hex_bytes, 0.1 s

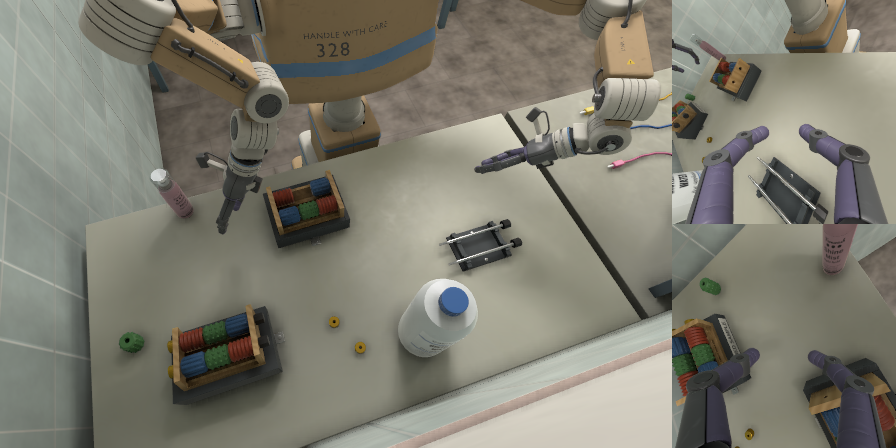R -228 730 382, -36 90 -25, 20 33 92, 56, tips 0 -37 146, 0 36 147. L 338 725 510, -74 66 13, 56 50 66, 34, tips 0 26 146, 0 -25 147. Base. Camera 882, 0 90 45, 100 0 0

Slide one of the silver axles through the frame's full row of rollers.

86F6F28867ED77193B8C980080080080080080078C80B7BC7BC7E0944BA0800800800800800800800800800
